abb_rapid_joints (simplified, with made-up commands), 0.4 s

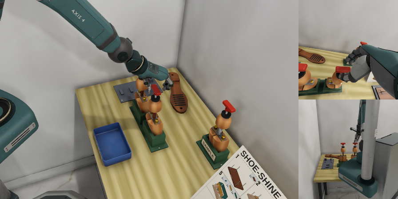R joints 44 20 122 -3 29, 465 -352 1080, 29 12 -95, 39 -92 0, 46, tips 15 16 124, 21 78 125, 4 78 125. Torso joints 743. Base. Camera -187 -633 1687, 65 31 -69, 46 -89 4
MoveAbsJ [44.2,20.5,121.9,-3.2,29.2], v10, fine, tool0;
g_MoveTo 46.4;
Set_thumb [15.1,16.3,124.4];
Set_index [21.1,77.8,125.4];
Set_middle [4.1,77.6,125.2];
Set_torso [742.7];
Set_base [0.0,0.0,0.0];

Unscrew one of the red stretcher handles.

MoveAbsJ [44.0,23.9,122.3,-7.4,31.0], v60, fine, tool0;
g_MoveTo 46.5;
Set_thumb [15.2,16.0,124.4];
Set_index [21.1,77.8,125.3];
Set_middle [4.2,77.6,125.2];
Set_base [-0.1,0.0,0.0];
